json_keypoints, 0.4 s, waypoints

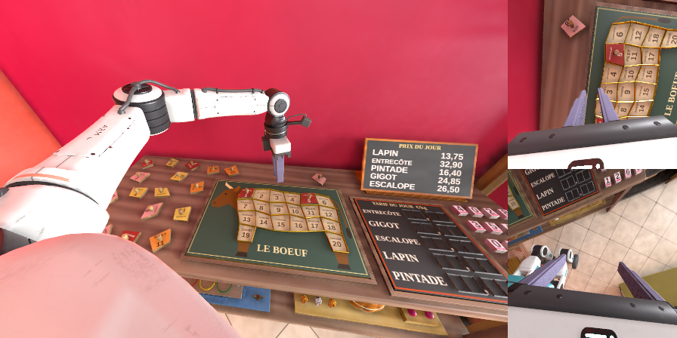R 335 -382 269, 0 0 -100, 0 -100 0, 128. L 570 254 73, 9 -9 -99, -71 -70 0, 28. Base. Head 36 38. Camera 140 51 468, 64 46 -62, 59 -81 0
{"right": {"points": [335.1, -382.1, 389.4, 335.3, -308.2, 269.3, 335.1, -456.2, 269.5]}, "left": {"points": [559.1, 264.7, 192.3, 552.6, 237.2, 73.2, 586.9, 271.2, 73.2]}, "base": [0.0, 0.0, 0.000], "head": [0.628, 0.663]}

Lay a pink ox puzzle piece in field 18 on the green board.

{"right": {"points": [335.1, -382.2, 389.0, 335.2, -308.2, 269.0, 335.0, -456.2, 269.0]}, "left": {"points": [617.6, 209.1, 187.2, 635.6, 176.6, 70.6, 652.8, 221.7, 70.6]}, "head": [0.626, 0.663]}
